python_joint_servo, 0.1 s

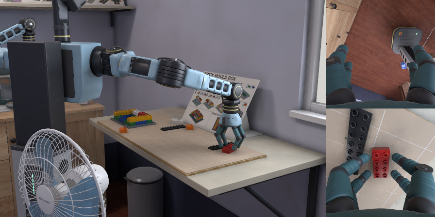R joints 100 110 -116 86 -92 73 -101, 262 -644 40, 0 0 -100, -21 -98 0, 39, tips 19 -27 131, 19 28 131, -19 28 131, -19 -27 132. L joints 95 104 -65 125 -72 115 -65, 286 419 299, 0 0 -100, 0 -100 0, 112, tips 19 66 131, 19 -66 131, -19 -66 131, -19 66 131. Torso joints 735. Base. Camera -1150 -1039 510, 88 43 -22, 44 -90 -1
right.servo_j([1.739, 1.914, -2.018, 1.492, -1.611, 1.277, -1.757])
right.gripper.move(0.039)
right.move_thumb(0.019, -0.027, 0.131)
right.move_index(0.019, 0.028, 0.131)
right.move_middle(-0.019, 0.028, 0.131)
right.move_ring(-0.019, -0.027, 0.132)
left.servo_j([1.663, 1.817, -1.127, 2.183, -1.263, 2.013, -1.139])
left.gripper.move(0.112)
left.move_thumb(0.019, 0.066, 0.131)
left.move_index(0.019, -0.066, 0.131)
left.move_middle(-0.019, -0.066, 0.131)
left.move_ring(-0.019, 0.066, 0.131)
torso.move(0.735)
base.move(0.000, 0.000, 0.000)

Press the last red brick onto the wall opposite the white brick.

right.servo_j([1.734, 1.908, -2.038, 1.486, -1.605, 1.251, -1.759])
right.gripper.move(0.030)
right.move_thumb(0.019, -0.022, 0.131)
right.move_index(0.019, 0.023, 0.131)
right.move_middle(-0.019, 0.023, 0.131)
right.move_ring(-0.019, -0.021, 0.132)
